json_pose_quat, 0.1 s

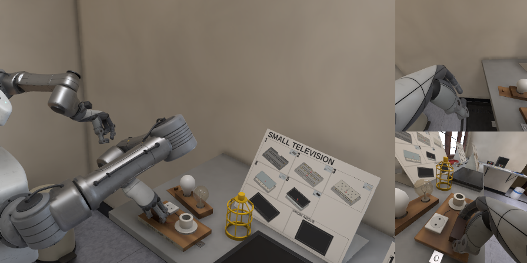R 529 -97 38, 36 2 -93, 5 -100 0, 50, tips 13 17 134, 27 83 135, 8 83 135, -11 46 60. L 542 186 188, 19 -42 -89, -89 -45 2, 5, tips 17 -35 122, 19 -66 124, 7 -47 80, -11 -43 71. Camera -245 -1097 1010, 61 64 -46, 74 -67 4
{"right": {"position": [0.529, -0.097, 0.038], "rotation": [0.004, -0.983, -0.025, -0.182], "gripper": 0.050, "thumb": [0.013, 0.017, 0.134], "index": [0.027, 0.083, 0.135], "middle": [0.008, 0.083, 0.135], "ring": [-0.011, 0.046, 0.060]}, "left": {"position": [0.542, 0.186, 0.188], "rotation": [0.134, 0.830, -0.505, 0.197], "gripper": 0.005, "thumb": [0.017, -0.035, 0.122], "index": [0.019, -0.066, 0.124], "middle": [0.007, -0.047, 0.080], "ring": [-0.011, -0.043, 0.071]}}

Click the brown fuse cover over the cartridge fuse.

{"right": {"position": [0.530, -0.098, 0.034], "rotation": [0.004, -0.984, -0.027, -0.177], "gripper": 0.035, "thumb": [0.015, 0.046, 0.128], "index": [0.024, 0.067, 0.132], "middle": [0.006, 0.067, 0.131]}, "left": {"position": [0.544, 0.185, 0.188], "rotation": [0.135, 0.830, -0.505, 0.196], "gripper": 0.004, "thumb": [0.018, -0.036, 0.122], "ring": [-0.011, -0.044, 0.070]}}
